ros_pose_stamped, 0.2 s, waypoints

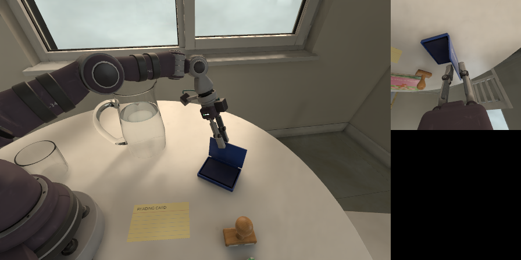R 368 -154 88, 3 -42 -91, 99 14 -4, 13. Camera 68 -290 395, 61 45 -65, 60 -80 0
pose: {position: {x: 0.3678, y: -0.1543, z: 0.0884}, orientation: {x: 0.636, y: 0.741, z: -0.154, w: 0.152}}
gripper: {position: 0.0130}

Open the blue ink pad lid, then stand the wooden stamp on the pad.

pose: {position: {x: 0.3675, y: -0.1557, z: 0.0934}, orientation: {x: 0.636, y: 0.741, z: -0.154, w: 0.152}}
